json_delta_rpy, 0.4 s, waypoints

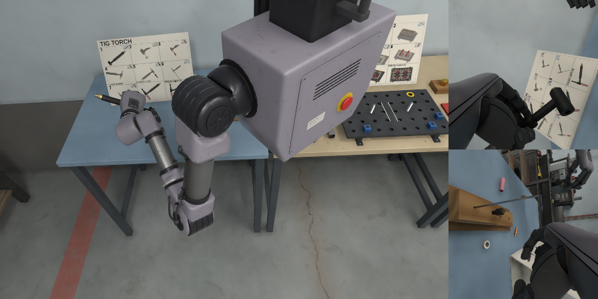R 549 -193 978, 65 2 -76, 2 100 3, 18, tips 16 23 109, 23 69 110, 5 44 74, -11 40 66, -27 38 59. L 533 256 1096, 77 6 -63, -47 72 -51, 14, tips 15 -31 124, 22 -60 125, 5 -60 125, -12 -59 122, -30 -55 109. Base. Camera -337 416 1803, 54 -33 -78, -59 -81 -7

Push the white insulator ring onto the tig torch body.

{"right": {"position": {"x": 6.1, "y": 36.9, "z": -32.4}, "rotation": {"roll": 2.9, "pitch": 7.8, "yaw": 1.8}, "thumb": {"thumb_x": -0.7, "thumb_y": 0.0, "thumb_z": -0.6}, "index": {"index_x": -0.4, "index_y": 0.1, "index_z": 0.0}, "middle": {"middle_x": 0.0, "middle_y": 0.0, "middle_z": 0.1}, "ring": {"ring_x": 0.0, "ring_y": 0.0, "ring_z": -0.7}, "little": {"little_x": 0.0, "little_y": 0.0, "little_z": 0.1}}, "left": {"position": {"x": 28.6, "y": -112.1, "z": -4.4}, "rotation": {"roll": -20.6, "pitch": 0.1, "yaw": -13.9}, "grip": 0.00, "thumb": {"thumb_x": 4.4, "thumb_y": -39.0, "thumb_z": -19.0}, "index": {"index_x": -2.0, "index_y": 23.1, "index_z": -10.2}, "middle": {"middle_x": 0.0, "middle_y": 11.8, "middle_z": -5.3}, "ring": {"ring_x": 0.1, "ring_y": 5.6, "ring_z": -2.1}, "little": {"little_x": -0.4, "little_y": 0.1, "little_z": 0.0}}}
